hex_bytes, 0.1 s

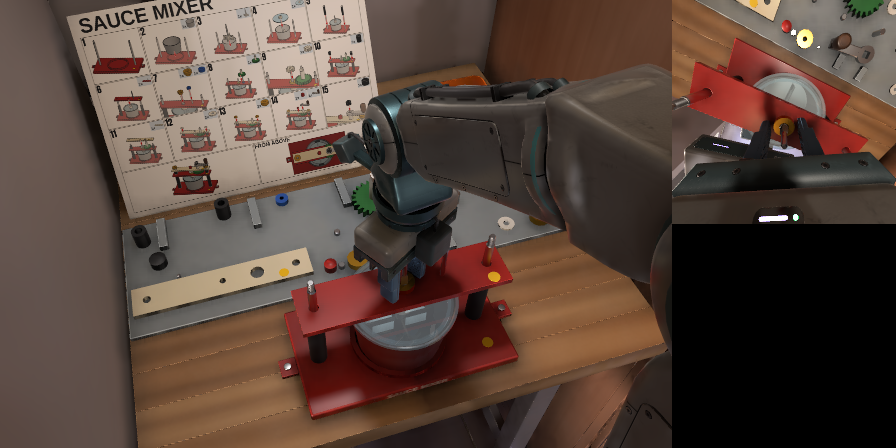R 55 579 395, 1 100 -1, 69 0 72, 36. Camera 1599, -3 77 64, 100 4 0

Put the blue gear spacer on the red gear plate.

8058017548008008009E8
